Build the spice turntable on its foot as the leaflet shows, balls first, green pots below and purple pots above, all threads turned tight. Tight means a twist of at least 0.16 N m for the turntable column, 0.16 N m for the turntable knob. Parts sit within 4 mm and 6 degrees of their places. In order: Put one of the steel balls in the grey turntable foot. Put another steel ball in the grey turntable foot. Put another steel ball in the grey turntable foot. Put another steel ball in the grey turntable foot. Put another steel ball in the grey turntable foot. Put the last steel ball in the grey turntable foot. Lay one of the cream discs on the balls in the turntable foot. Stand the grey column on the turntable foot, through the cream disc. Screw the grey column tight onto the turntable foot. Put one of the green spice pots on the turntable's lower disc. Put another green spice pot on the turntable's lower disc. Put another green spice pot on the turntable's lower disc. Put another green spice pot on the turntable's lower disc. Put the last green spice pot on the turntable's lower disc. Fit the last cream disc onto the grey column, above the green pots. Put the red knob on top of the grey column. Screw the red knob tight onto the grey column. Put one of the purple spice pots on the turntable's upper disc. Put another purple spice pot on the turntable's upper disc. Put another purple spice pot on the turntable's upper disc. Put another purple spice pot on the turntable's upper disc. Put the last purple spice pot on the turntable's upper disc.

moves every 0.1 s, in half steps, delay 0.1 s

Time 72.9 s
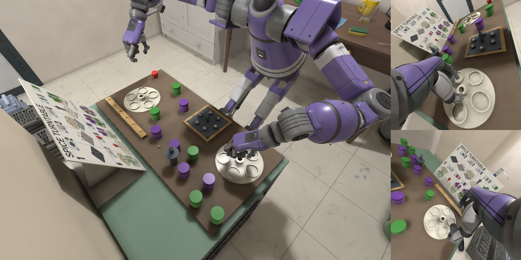C553 R441614431500600500457500410032t516515608i516579609m506543574r490541566e464580525 L535648335500600500598500480041t515481624i524425625m507425625r490460566e627612351

R489500509
hold
hold
L500512500
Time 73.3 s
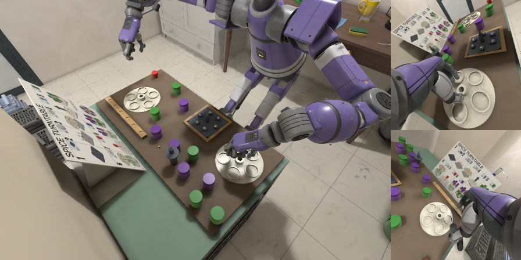C553 R437614434500600500457500410032t516515608i516579609m506543574r490541566e464581527 L536648335500600500598500480041t515481624i524425625m507425625r490460566e627612351

L500524500
L500530500
L500526500
L500520500
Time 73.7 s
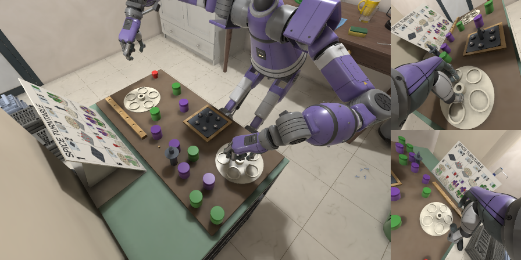C553 R437614434500600500457500410032t516515608i516579609m506543574r490541566e464581527 L535652335500600500598500480041t515481624i524425625m507425625r490460566e628613352

L500514500t500497500i500503500m500503500
Lt500495500i500505500m500505500
Li500505500
Lt500496500i500506500m500505500
